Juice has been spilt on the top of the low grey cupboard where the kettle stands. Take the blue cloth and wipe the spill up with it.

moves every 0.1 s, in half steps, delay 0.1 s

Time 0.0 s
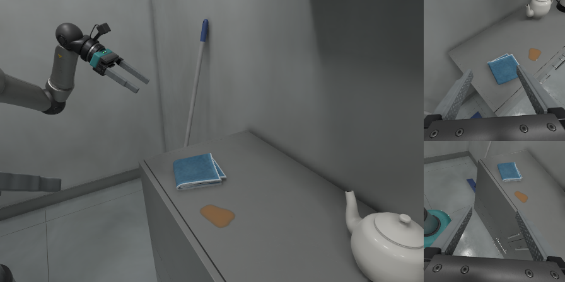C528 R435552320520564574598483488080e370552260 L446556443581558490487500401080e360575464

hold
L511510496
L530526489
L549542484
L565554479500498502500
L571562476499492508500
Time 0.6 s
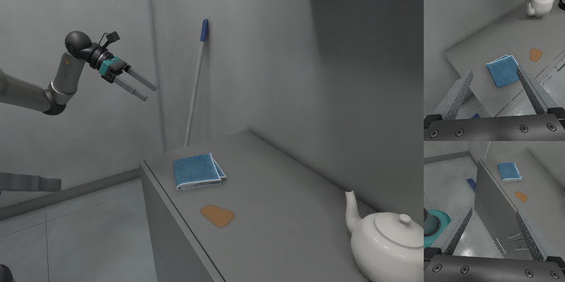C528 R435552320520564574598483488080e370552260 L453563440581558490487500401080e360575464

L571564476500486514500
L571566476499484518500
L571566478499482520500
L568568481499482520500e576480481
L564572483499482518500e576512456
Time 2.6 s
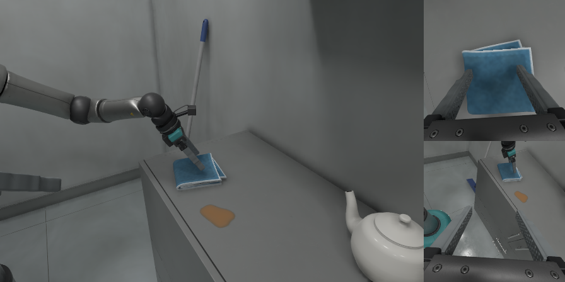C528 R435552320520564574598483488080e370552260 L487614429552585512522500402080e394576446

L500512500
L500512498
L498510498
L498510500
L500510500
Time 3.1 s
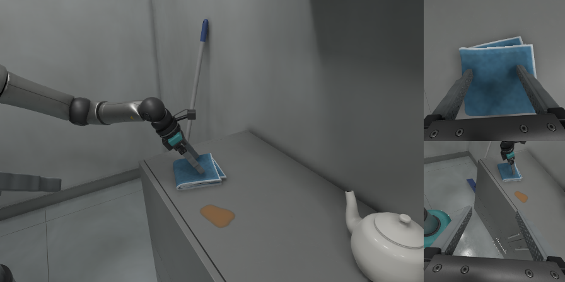C528 R435552320520564574598483488080e370552260 L486617429552585512522500402080e393577446

L500512500
L500512500
L500512500
L500512500
L500512500
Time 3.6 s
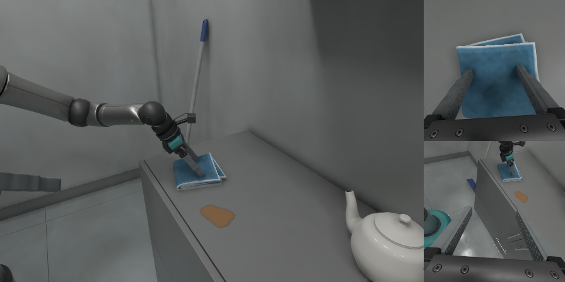C528 R435552320520564574598483488080e370552260 L486621429552585512522500402080e393578445

L500514500
L500516500
L500500500500500500500
hold
hold
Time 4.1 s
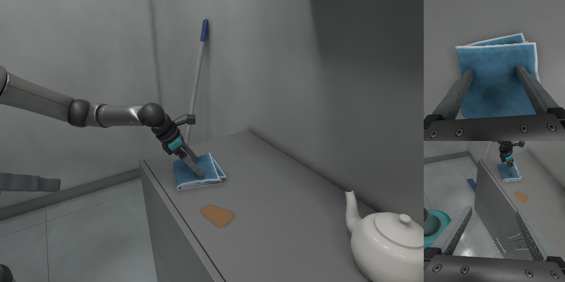C528 R435552320520564574598483488080e370552260 L486621429553584512522500402080e392578445

hold
hold
L500504500
L500504500500500502490
hold
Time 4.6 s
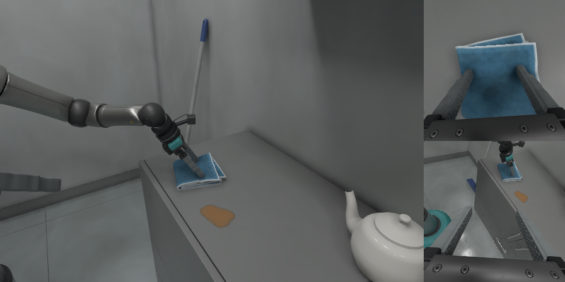C528 R435552320520564574598483488080e370552260 L486621429552584512522500402080e392578445

L498506500500500502490
L500506500500500502490
L500504500500500500490
L502504500500500500490
L502504500500500502490
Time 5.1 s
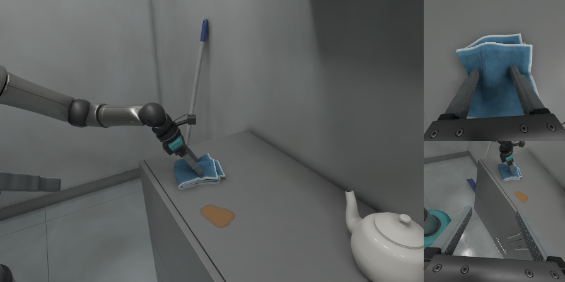C528 R435552320520564574598483488080e370552260 L487621429552584512522500402053e393578445

L502504500500500502490
L502504500500500500490
L502506500500500500490
L502504500500500500490
L504504501500500502490
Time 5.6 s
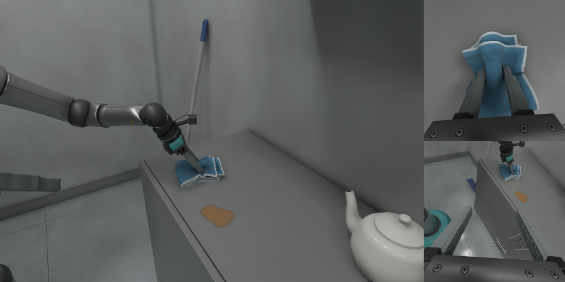C528 R435552320520564574598483488080e370552260 L487621429552584512522500403029e393578445

L504506501500500502490
L502506500500500500490
L502504500500500500490
L502506500500500502490
L502506500500500502490
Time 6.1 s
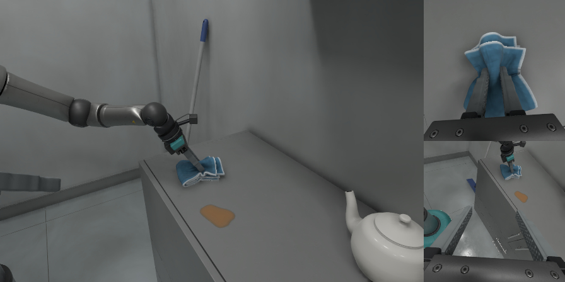C528 R435552320520564574598483488080e370552260 L488621429552585512523500403019e394578444

L502506500500500500491
hold
hold
hold
hold
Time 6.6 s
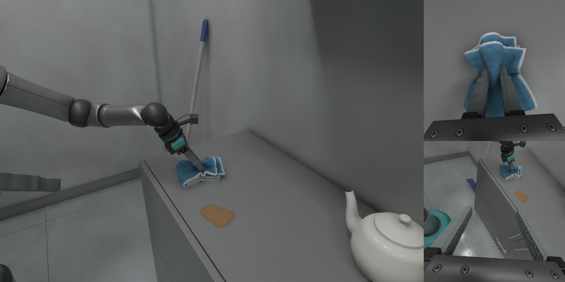C528 R435552320520564574598483488080e370552260 L488621429552585512523500403018e394578444

L502482488500502502500
L504458474500506500500
L509444449500514498500
L511444425500522498500
L514464407500526498500
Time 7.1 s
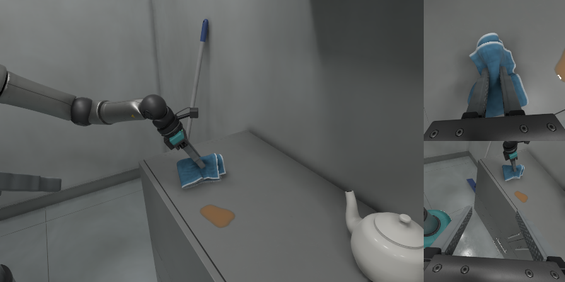C528 R435552320520564574598483488080e370552260 L489612422553584508516500401018e396576443

L515492401500526498500
L512528407500526498500
L512550419500524498500
L507550446500516498500
L504536474
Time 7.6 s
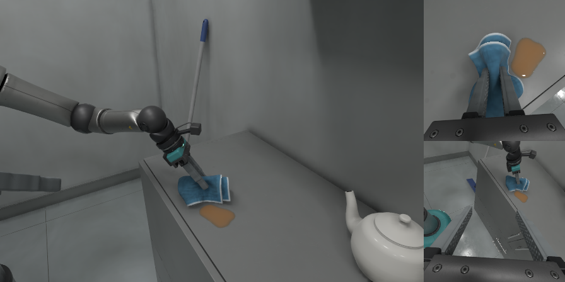C528 R435552320520564574598483488080e370552260 L493616398555584497494500400018e402577433

L500520490
L498510498
hold
hold
L500506498
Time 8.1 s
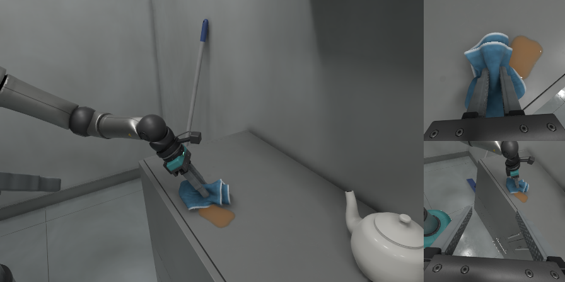C528 R435552320520564574598483488080e370552260 L493619396556583496492501400018e402579431

L504508489498498502500
L508508475
L515510458
L519510446
L521510439
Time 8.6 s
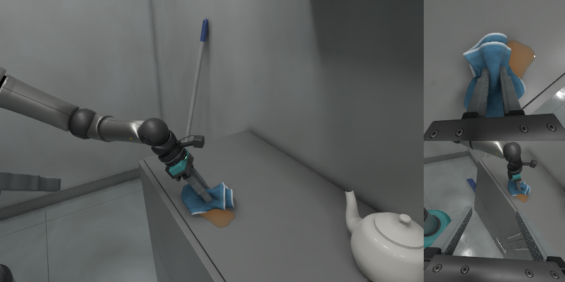C528 R435552320520564574598483488080e370552260 L496620388556583496493500400018e405578424

L521510439
L521510439
L523510439498500502500
L523510437
L523510439
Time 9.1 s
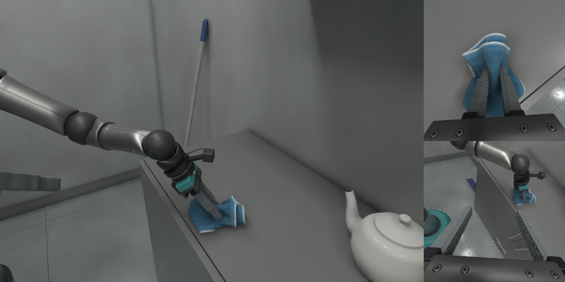C528 R435552320520564574598483488080e370552260 L502620373556583497493500400018e411574409

L530512446
L540512456
L550510482
L549508500498502500500
L528510513498500500500
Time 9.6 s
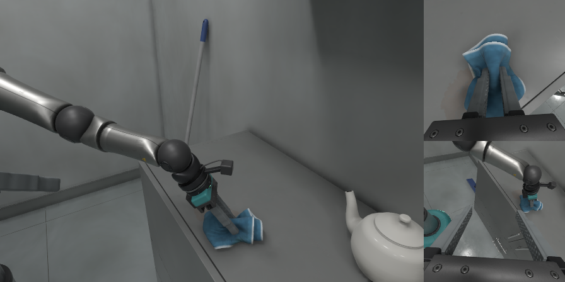C528 R435552320520564574598483488080e370552260 L513620364556583496493500400017e417560391

hold
hold
L499512508
hold
hold
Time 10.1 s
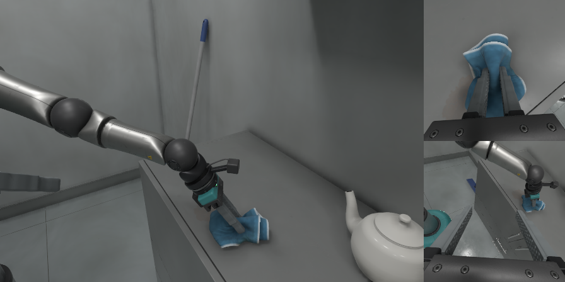C528 R435552320520564574598483488080e370552260 L514620365556583495493499400017e418558390

L493512515501498504500
L486514524
L477516539
L471516550
L474516556
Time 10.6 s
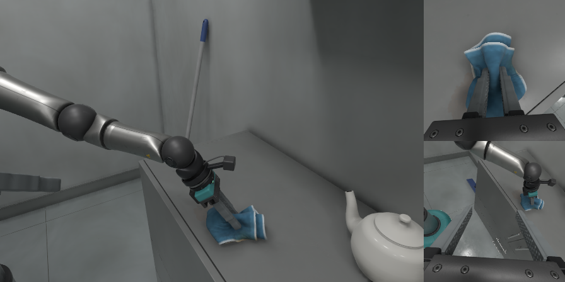C528 R435552320520564574598483488080e370552260 L511620369556583496493500400017e417564397

L480516557
L486516560
L491516563
L491516563
L487516563
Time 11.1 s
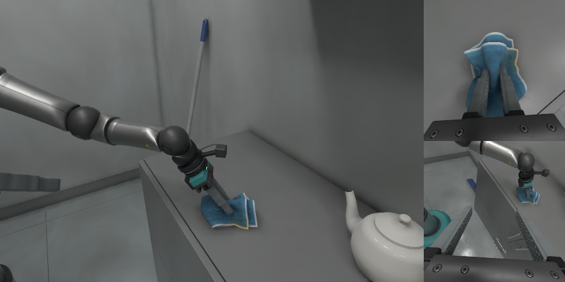C528 R435552320520564574598483488080e370552260 L508620382556583495493499400017e413571411

L483516562
L479516561
L478516559
L478516557
L479518549
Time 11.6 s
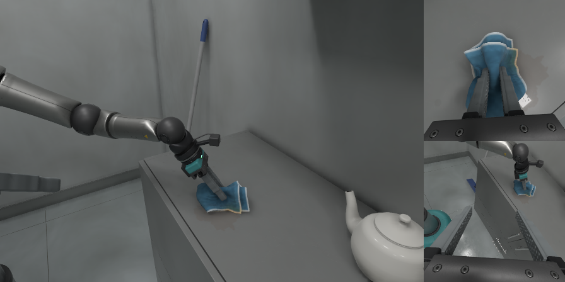C528 R435552320520564574598483488080e370552260 L505620395556583495493499400017e409574422

L483516540
L489516527
hold
L494516511
hold
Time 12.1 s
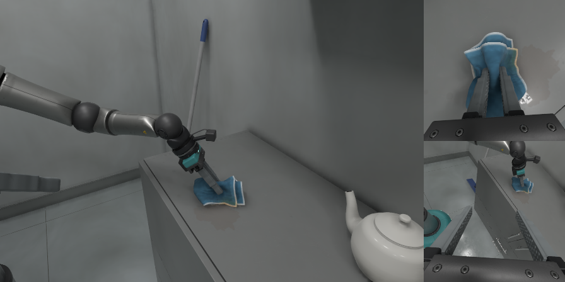C528 R435552320520564574598483488080e370552260 L503620400556583495493499400017e407574428

L500500502500500500500
L494488513501496504500
L487476530503494507500
L475460552501486504500
L466450569500478502500
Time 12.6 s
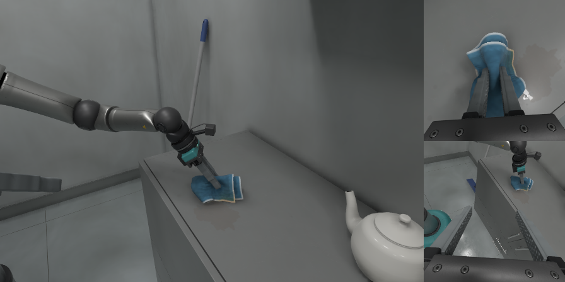C528 R435552320520564574598483488080e370552260 L501616404554584498496500400017e407573430

L460466580502474502500
L457490586501474504500
L458524582501474504500
L463546573502476502500
L475550549502484502500
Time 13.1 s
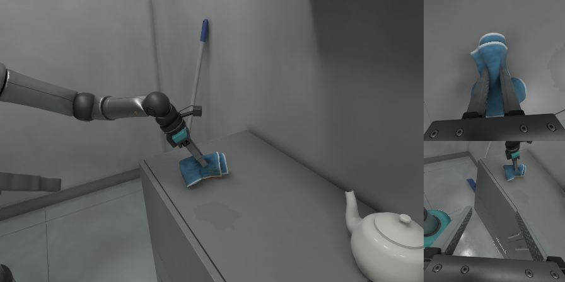C528 R435552320520564574598483488080e370552260 L490614425551585511519501402017e399572444

L487538526
L494522509
L497510504
hold
hold
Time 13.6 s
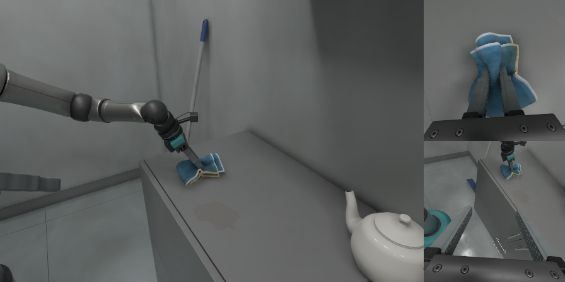C528 R435552320520564574598483488080e370552260 L487620430551585513523501403017e395574447

L498506500500500502540
L498504500500500500540
L500504500500500500540
L500500500502500502540
L500498498500500502534
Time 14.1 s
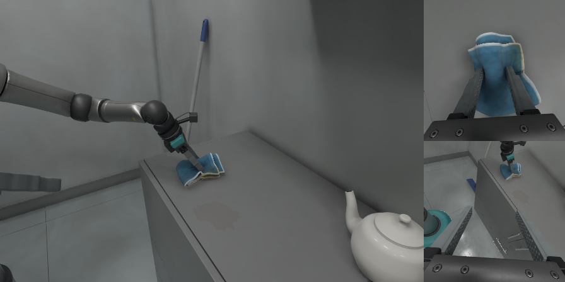C528 R435552320520564574598483488080e370552260 L487620431551585513524501403046e394574447

hold
L500498498
L500494500
L498478500
L494458499
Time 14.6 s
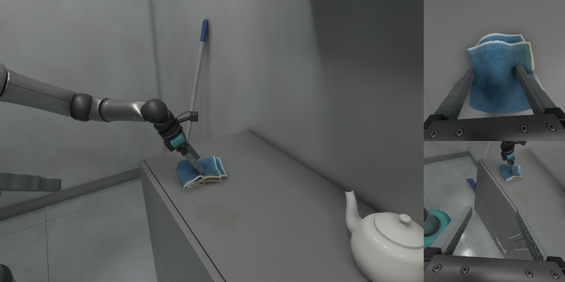C528 R435552320520564574598483488080e370552260 L487619430550586513523501403075e395574447

L485436495
L475426494
L465424490
L461430489
L465444492e494488513
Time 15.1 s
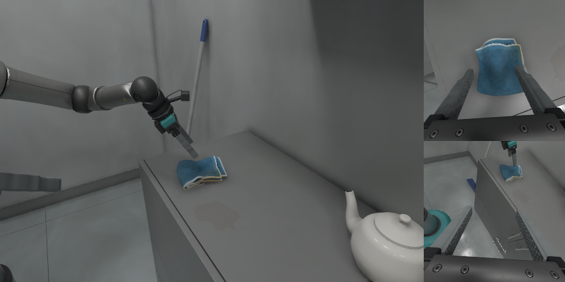C528 R435552320520564574598483488080e370552260 L481601429550585513523501403075e394569452

L475464494
L487484496
hold
hold
hold
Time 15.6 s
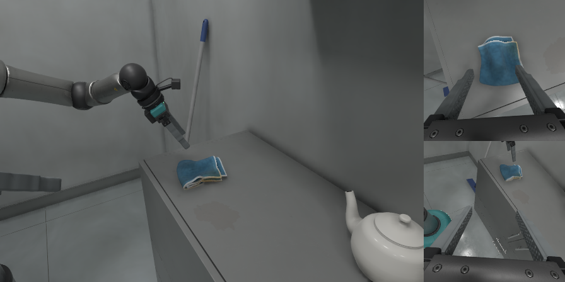C528 R435552320520564574598483488080e370552260 L476594428550586513523501403075e393567454

hold
hold
hold
hold
hold
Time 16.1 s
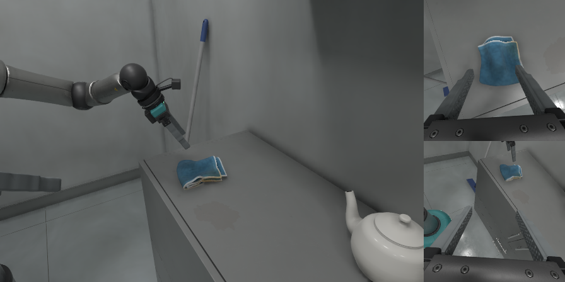C528 R435552320520564574598483488080e370552260 L476594428550586513523501403075e393567454

hold
hold
hold
hold
hold
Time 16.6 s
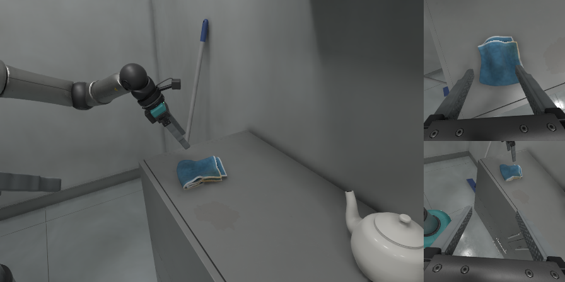C528 R435552320520564574598483488080e370552260 L476594428550586513523501403075e393567454

hold
hold
hold
hold
hold
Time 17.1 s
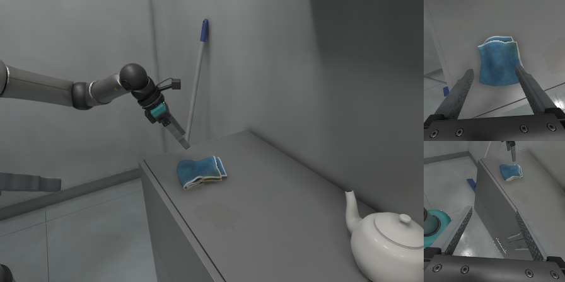C528 R435552320520564574598483488080e370552260 L476594428550586513523501403075e393567454

done
